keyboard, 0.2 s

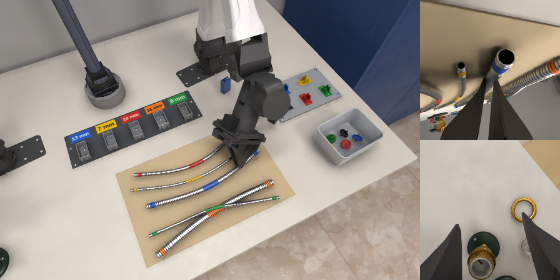R -389 510 46, 39 92 -11, -8 -8 -99, 75. L 65 619 302, -32 72 -61, 61 -34 -72, 10. Camera 637, -1 86 51, 100 1 0

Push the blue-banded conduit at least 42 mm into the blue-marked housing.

L> s1 x10
